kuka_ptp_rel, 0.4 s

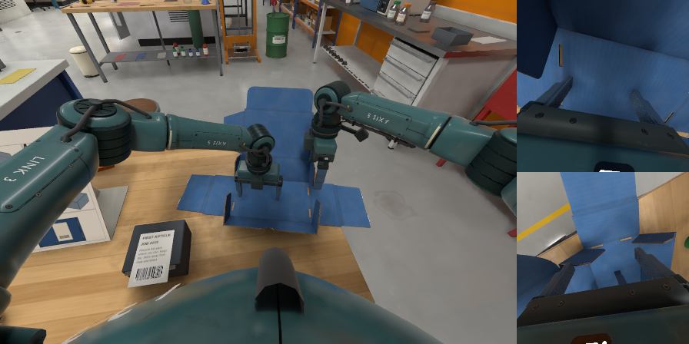R joints 80 24 -86 72 -94 92 -40, 524 -128 102, -12 -1 -99, -99 3 12, 109. L joints 84 11 -110 73 -90 68 -120, 496 32 15, 0 0 -100, -5 -100 0, 104. Torso joints 422. Base. Head 4 47. Camera 106 6 530, 68 5 -73, 7 -100 0

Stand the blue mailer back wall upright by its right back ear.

R: PTP_REL {A1 -1.39, A2 3.72, A3 0.36, A4 9.01, A5 2.86, A6 2.13, A7 5.18}
R: GRIP(108.9)
L: GRIP(104.9)
